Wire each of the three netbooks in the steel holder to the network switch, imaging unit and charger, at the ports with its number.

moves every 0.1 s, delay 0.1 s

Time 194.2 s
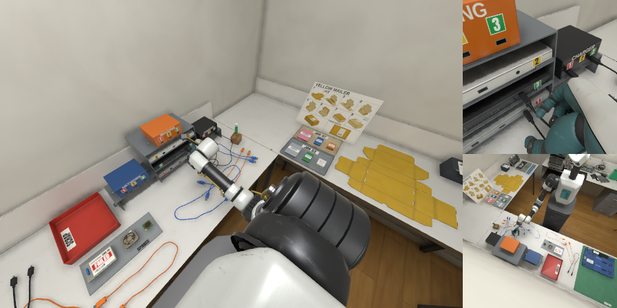C548 R448651384442581500506505600016t515525624i515569625m507543574r490540566l479539560e524629297 E450548

R504503488497480498500
R504503488497481498500
R505505488497481498500
R505506488497481498500
R506507488497480498500
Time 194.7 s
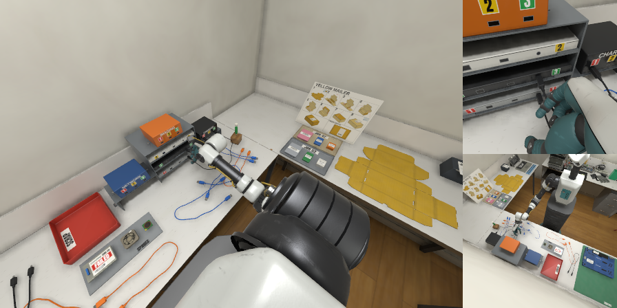C548 R450653377449583477472510595016t515525624i515569625m507543574r490540566l479539560e533626303 E450548

R506508488497480499500
R507509489498481500500
R508510490498481500500
R509510490498481501500
R510510490499480501500
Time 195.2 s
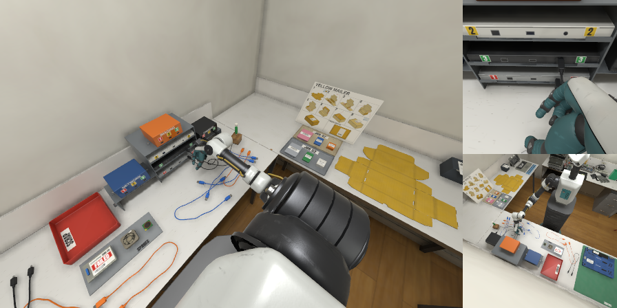C548 R454659371461582458441514580016t515525624i515569625m507543574r490540566l479539560e539621309 E450548

R511510490499480502500
R512510489499480502500
R513509488500481503500
R514509487500481504500
R515508487500481504500
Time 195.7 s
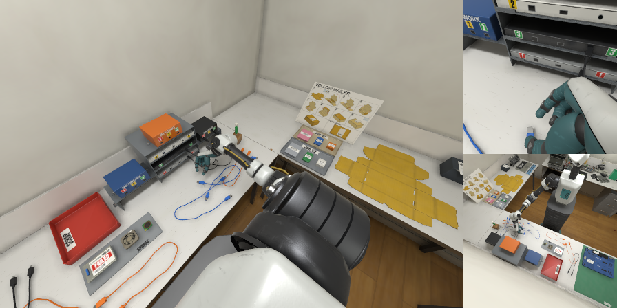C548 R461664365475580446417512555016t515525624i515569625m507543574r490540566l479539560e541617314 E450548

R515508487500481505500
R515508486500481505500
R515508485500482506500
R512508486500485505500
R510509488500488504500
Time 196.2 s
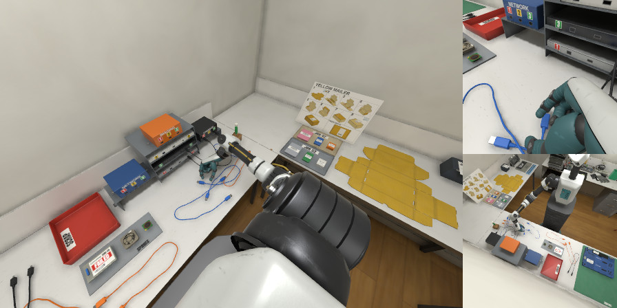C548 R470670358487578439403502524016t515525624i515569625m507543574r490540566l479539560e541615317 E450548

R506510491500492502500
R504510493500495501500
R501506495
R500501497500499500500
hold
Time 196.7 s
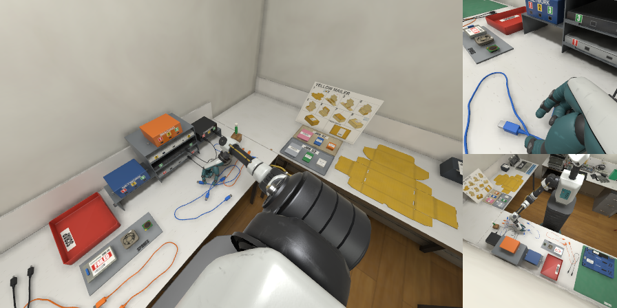C548 R472674355490578438401500515016t515525624i515569625m507543574r490540566l479539560e539616317 E450548

hold
R499502491500503500500t500504500i500496500
R498506484500505500500t501507499i501493499m500500499l500500499
R498508479500506500500t500503500i500497500m500501500l500500499
R497507480500506500500t500508498i501492498m500500499r500500499
R497507480500506500500t499499500i499501500m500500501r500500501l500500501
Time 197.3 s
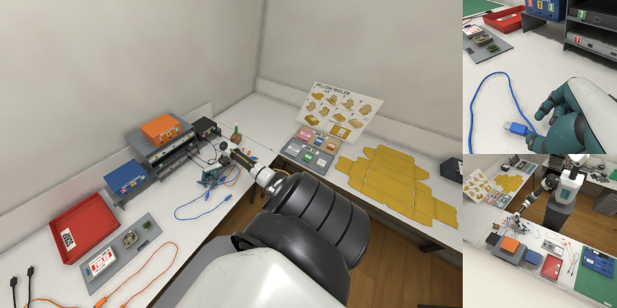C548 R471676350487578438402500520009t516530624i516564625m507543573r490540566l479539559e543618313 E450548

R496507481500506500500t500507498i501493498m500500499r500500499l500500499
R496508483500504500500t500497501i499504501m500500501r500500501l500500501
R497509487t500497501
R498507493l501500501
R500505498
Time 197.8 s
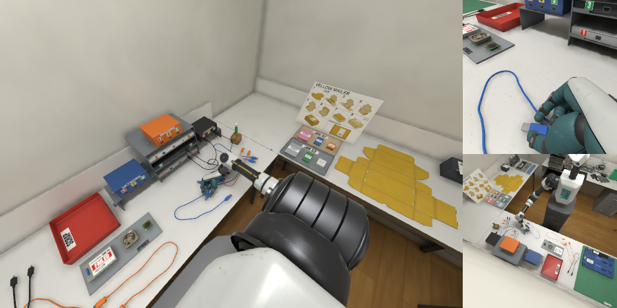C548 R469681342482578439404500528007t515531624i515563625m507543574r490540566l478539560e548621305 E450548

R500502502
R501501505
R502499508
R503499509
R502499507
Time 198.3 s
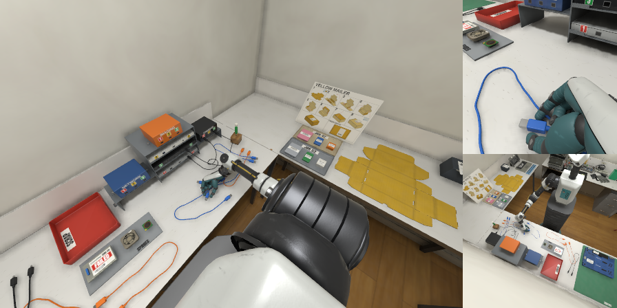C548 R470683344483578439404500528010t515529624i515564625m507543574r490540567l479539560e546621307 E450548

R500500502
hold
R499499499
hold
hold
